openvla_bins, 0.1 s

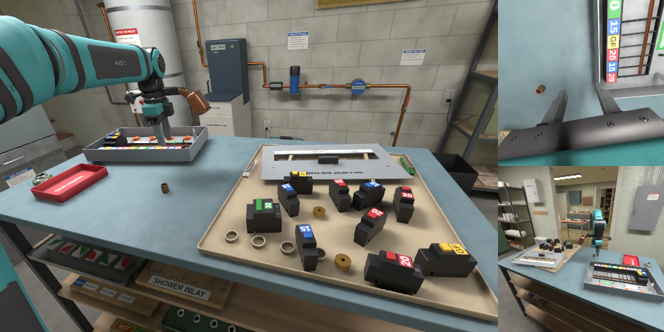R -276 -90 743, 5 87 49, -1 -49 87, 53. Base. Camera 1268, -6 -87 -49

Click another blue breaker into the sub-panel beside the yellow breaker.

144 132 119 128 124 125 123 128 128 128
